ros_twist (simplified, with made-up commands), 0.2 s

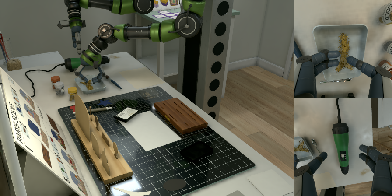R 433 -269 111, 0 0 -100, -18 -98 0, 80, tips 0 -49 146, 12 48 146, -12 48 146. L 454 -40 24, 11 -1 -99, 98 -14 11, 16, tips 0 17 129, 12 -16 131, -12 -16 131. Base. Camera 817 1213 634, -40 -78 -47, -89 46 0

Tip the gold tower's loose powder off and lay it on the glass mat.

right_twist: {linear: {x: 0.000, y: 0.000, z: 0.000}, angular: {x: 0.00, y: 0.00, z: 0.00}}
right_gripper: {position: 0.080}
right_thumb: {thumb_x: 0.000, thumb_y: 0.000, thumb_z: 0.000}
right_index: {index_x: 0.000, index_y: 0.000, index_z: 0.000}
right_middle: {middle_x: 0.000, middle_y: 0.000, middle_z: 0.000}
left_twist: {linear: {x: 0.001, y: 0.004, z: -0.033}, angular: {x: 0.00, y: 0.00, z: 0.00}}
left_gripper: {position: 0.016}
left_thumb: {thumb_x: 0.000, thumb_y: 0.000, thumb_z: 0.000}
left_index: {index_x: 0.000, index_y: 0.000, index_z: 0.000}
left_middle: {middle_x: 0.000, middle_y: 0.000, middle_z: 0.000}
cmd_vel: {linear: {x: 0.000, y: 0.000}, angular: {z: 0.00}}
